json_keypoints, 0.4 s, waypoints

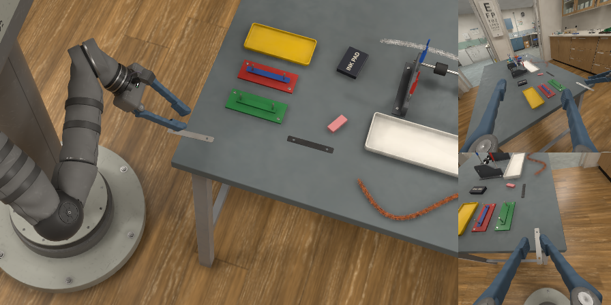R 452 -21 862, 75 1 -66, 1 -100 0, 24. L 412 348 1051, 83 -50 -24, -55 -76 -33, 124. Camera 732 -810 2265, -10 46 -88, 98 22 1
{"right": {"points": [361.8, -22.6, 941.2, 451.7, 0.7, 862.1, 452.3, -43.3, 862.1]}, "left": {"points": [312.0, 408.2, 1079.3, 372.0, 293.1, 1027.0, 451.7, 403.2, 1074.6]}}

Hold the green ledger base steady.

{"right": {"points": [341.8, -22.0, 891.4, 433.3, -2.9, 813.0, 432.0, -46.9, 813.0]}}
